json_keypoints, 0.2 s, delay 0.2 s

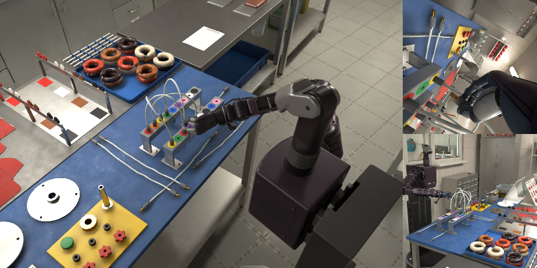R 516 -69 194, 92 29 -27, -31 95 0, 10, tips 17 26 105, 21 49 106, 6 47 105, -8 36 47, -18 35 43. Base. Camera -148 502 1077, 49 -48 -73, -70 -72 0
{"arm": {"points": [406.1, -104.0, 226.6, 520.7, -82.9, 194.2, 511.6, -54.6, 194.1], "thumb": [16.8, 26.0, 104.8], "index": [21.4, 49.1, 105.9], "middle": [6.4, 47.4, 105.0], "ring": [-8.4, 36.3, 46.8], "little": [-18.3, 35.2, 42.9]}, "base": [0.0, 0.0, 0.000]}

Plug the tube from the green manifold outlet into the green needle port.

{"arm": {"points": [410.0, -102.9, 197.2, 523.5, -76.0, 167.4, 517.3, -57.1, 167.3], "thumb": [17.5, 52.0, 93.8], "index": [17.5, 34.3, 99.9], "middle": [4.7, 36.8, 99.4], "ring": [-8.5, 35.6, 47.3], "little": [-17.8, 34.5, 43.6]}, "base": [0.0, 0.1, 0.000]}
